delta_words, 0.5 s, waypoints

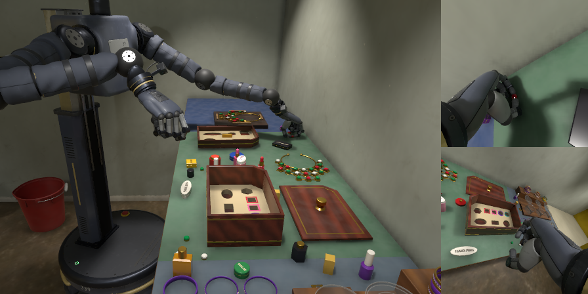R -122 307 755, 4 100 -3, 85 -5 -52, 16, tips 17 25 106, 17 68 108, 6 44 74, -10 40 66, -21 39 60. L 338 514 1328, 5 100 1, -98 5 -20, 3, tips 18 -33 106, 19 -58 108, 7 -43 73, -10 -41 64, -21 -39 59. Base. Camera 1290, 1 39 92, 100 -2 0

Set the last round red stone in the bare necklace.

R right 1 away 1 close 1t500500500i500500500m500500500r500500500l500500500 L left 35 up 31 away 39 ccw 8 close 3t500497499i501504498m500500494r500500494l501499495 B500500500
